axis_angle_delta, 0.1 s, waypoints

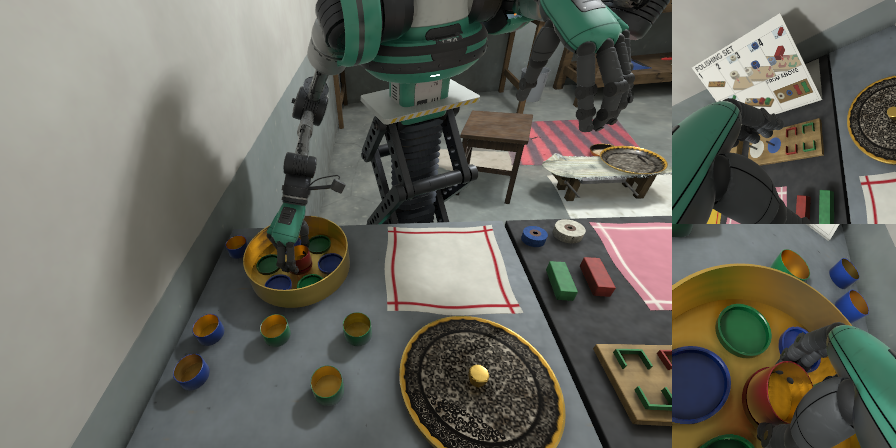R 262 -454 24, 1 -1 -100, 75 -66 1, 45, tips 15 15 125, 23 77 125, 6 75 124, -10 42 56, -22 41 52. L 490 -73 385, 0 0 -100, -100 0 0, 96, tips 15 12 123, 21 -106 124, 4 -106 125, -13 -107 122, -28 -104 102. Base. Camera 838 -465 586, -75 15 -64, 29 95 -12

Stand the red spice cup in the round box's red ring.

right position: -0.2 0.0 0.7; rotation: 0.72 0.69 -0.06 0.9; gripper: 3.1; thumb: 0.1 1.2 -0.2; index: -0.1 -0.5 0.0; middle: 0.0 -0.4 0.0; ring: 0.0 0.0 0.0; little: 0.0 0.0 0.0
left position: 0.1 -0.1 0.0; rotation: 0.19 -0.40 0.90 0.1
base: 0.0 0.0 0.0
